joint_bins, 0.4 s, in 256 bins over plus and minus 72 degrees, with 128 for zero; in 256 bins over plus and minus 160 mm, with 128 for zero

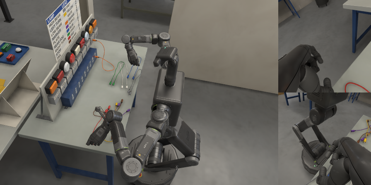R joints 113 80 -112 98 -48 111 103, 263 -398 144, -42 -16 -89, -35 94 -1, 12, tips 18 28 106, 17 66 108, 6 44 74, -10 41 66, -21 39 59. L joints 81 76 -73 139 -128 105 -53, 385 355 131, 28 -13 -95, -40 -92 0, 24, tips 17 -20 106, 16 -74 107, 6 -43 74, -10 -40 66, -21 -39 59. Torso joints 279. Base. Camera 72 986 1299, 8 -68 -73, -98 -20 8

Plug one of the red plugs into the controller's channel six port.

128 128 128 129 128 127 129 30 128 128 128 128 128 128 128 128 128 128 128 128 128 128 128 128 130 128 128 128 126 127 63 128 128 128 128 128 128 128 128 128 128 128 128 128 128 128 128 128 129 128
